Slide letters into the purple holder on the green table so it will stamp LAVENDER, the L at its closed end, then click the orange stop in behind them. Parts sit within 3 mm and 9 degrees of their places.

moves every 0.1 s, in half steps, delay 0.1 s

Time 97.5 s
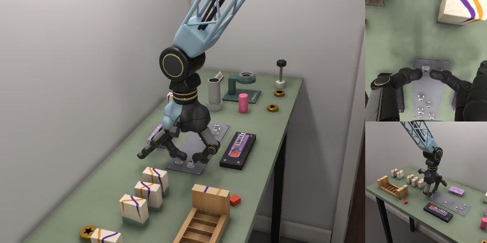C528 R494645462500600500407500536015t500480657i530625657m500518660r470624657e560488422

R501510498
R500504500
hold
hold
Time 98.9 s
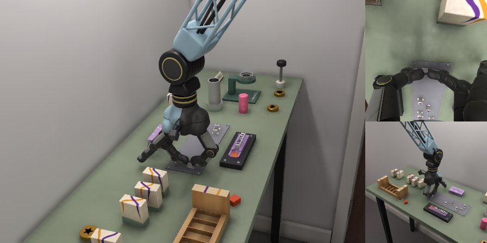C528 R494646461500600500407500536005t500484657i530623658m500512659r470624658e559490423

Ri500496504r500495504
Rt500504498m500494497r500496503
Rt500505498i500495504r500496503
Ri500498501m500493497
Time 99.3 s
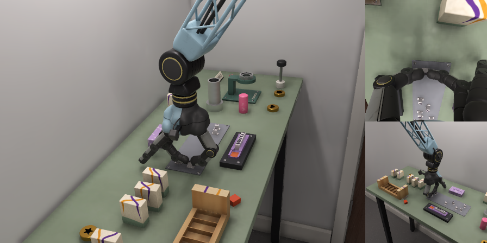C528 R494646461500600500407500536005t500484658i530620661m500512660r470618662e559490423

Ri500507493r500509493
hold
hold
hold
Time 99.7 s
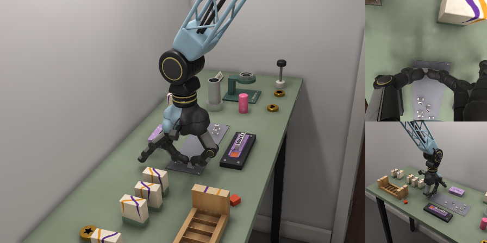C528 R494646461500600500407500536005t500484658i530624657m500512660r470625657e559490423

hold
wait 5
R500494500
R506484500
R535470501
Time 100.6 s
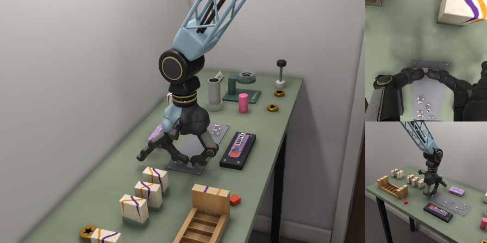C528 R494646461500600500407501536005t500484658i530626655m500512660r470626655e559490423

R567462503502502501500
R600470504
R614486501500502500500
R595504502498502499500
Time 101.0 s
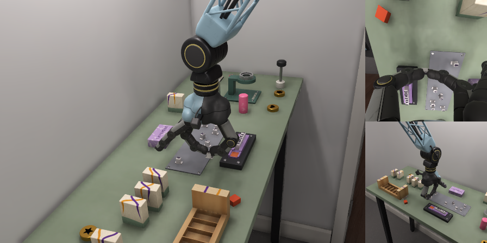C528 R510639462500600501407499537005t500484658i530626655m500512660r470626655e568481421

R564514502
R531512500499502498500
hold
hold
